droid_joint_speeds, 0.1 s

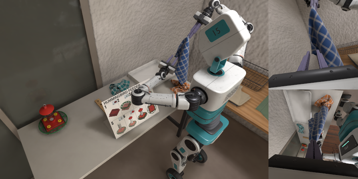R joints 153 50 -113 87 -30 87 -44, 405 -169 520, 15 59 -79, -99 9 -12, 2. L joints 85 43 -96 120 -64 -11 -46, 453 -94 336, 32 -95 5, -93 -32 -20, 30. Torso joints 400. Base. Camera -254 923 1120, 55 -46 -69, -64 -77 0

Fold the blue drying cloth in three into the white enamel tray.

[0.00, 0.00, 0.00, 0.00, 0.00, 0.00, 0.00, 1.00, 0.00, 0.00, 0.00, 0.00, 0.00, 0.00, 0.00, 0.77, 0.000, 0.000, 0.000, 0.00]
